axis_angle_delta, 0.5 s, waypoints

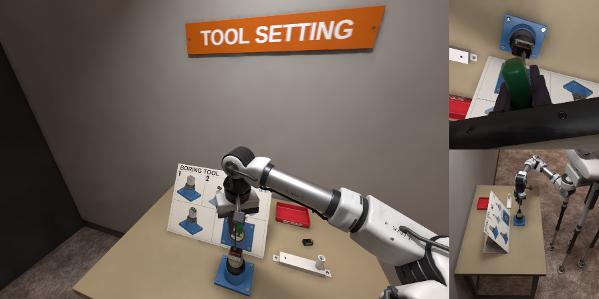R 626 -10 221, 1 1 -100, -25 97 0, 17. Base. Camera 262 4 640, 91 5 -41, 5 -100 0

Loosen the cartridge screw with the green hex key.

position: 0.0 0.0 -0.2; rotation: -0.05 0.00 1.00 11.9; gripper: 0.0
base: 0.0 0.0 0.0
